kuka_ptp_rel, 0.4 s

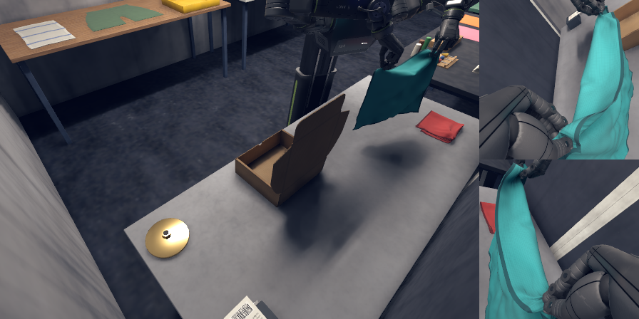R joints 128 54 -108 127 103 -52 21, 416 -92 363, 0 0 -100, 60 80 0, 0, tips 13 32 105, 20 37 104, 7 41 107, -9 36 47, -18 35 43. L joints 141 67 -118 138 98 -59 35, 383 159 363, -1 0 -100, -80 60 0, 0, tips 14 -35 103, 20 -46 105, 5 -44 104, -9 -36 47, -19 -35 43. Torso joints 762. Base. Camera 1104 -864 796, -66 22 -71, 31 95 1

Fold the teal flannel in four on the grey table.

R: GRIP(0.6)
L: PTP_REL {A1 0.05, A2 0.10, A3 -0.10, A4 0.47, A5 -0.95, A6 0.20, A7 1.11}
